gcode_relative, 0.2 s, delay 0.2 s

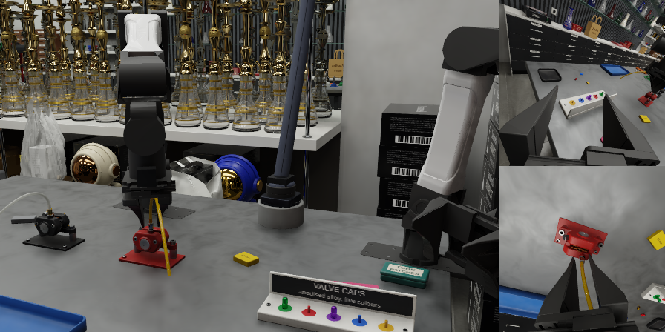R 296 -112 78, 1 0 -100, -61 79 -1, 23. L 266 352 127, 86 -49 -13, -47 -87 15, 75. Camera 918 412 363, -86 -46 -23, -47 88 0

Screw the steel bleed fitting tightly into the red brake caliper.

T1 G91 G1 X0.0 Y-1.7 Z-1.4 A-0.1 B0.2 C24.0 S22.6
